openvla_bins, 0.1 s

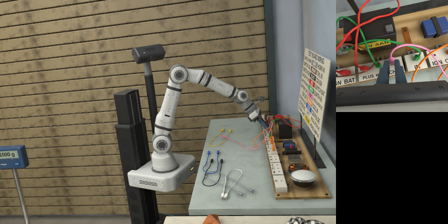R 553 85 1956, 66 75 1, -31 28 -91, 11. Base. Camera 1534, -12 -96 -25

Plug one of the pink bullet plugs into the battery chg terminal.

128 130 128 128 128 128 0 128 128 128
